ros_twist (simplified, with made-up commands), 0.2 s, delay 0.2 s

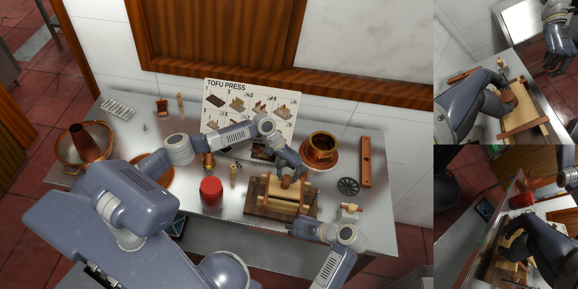R 426 -318 114, 38 17 -91, -33 94 4, 21, tips 15 29 124, 24 65 126, 7 65 125, -10 41 65, -21 39 59. L 558 -200 189, -28 -10 -95, -35 94 1, 26, tips 15 -26 125, 24 -67 126, 6 -67 125, -10 -42 56, -22 -41 51. Base. Camera -87 -319 1179, 51 34 -79, 53 -85 -2

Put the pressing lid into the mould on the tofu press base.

right_twist: {linear: {x: 0.000, y: 0.000, z: 0.000}, angular: {x: 0.00, y: 0.00, z: 0.00}}
right_gripper: {position: 0.021}
right_thumb: {thumb_x: 0.000, thumb_y: 0.000, thumb_z: 0.000}
right_index: {index_x: 0.000, index_y: 0.000, index_z: 0.000}
right_middle: {middle_x: 0.000, middle_y: 0.000, middle_z: 0.000}
right_ring: {ring_x: 0.000, ring_y: 0.000, ring_z: 0.000}
right_little: {little_x: 0.000, little_y: 0.000, little_z: 0.000}
left_twist: {linear: {x: 0.002, y: 0.001, z: -0.004}, angular: {x: 0.00, y: -0.02, z: -0.01}}
left_gripper: {position: 0.011}
left_thumb: {thumb_x: 0.000, thumb_y: 0.000, thumb_z: 0.000}
left_index: {index_x: 0.000, index_y: 0.000, index_z: 0.000}
left_middle: {middle_x: 0.000, middle_y: 0.000, middle_z: 0.000}
left_ring: {ring_x: 0.000, ring_y: 0.000, ring_z: 0.000}
left_little: {little_x: 0.000, little_y: 0.000, little_z: 0.000}
cmd_vel: {linear: {x: 0.000, y: 0.000}, angular: {z: 0.00}}
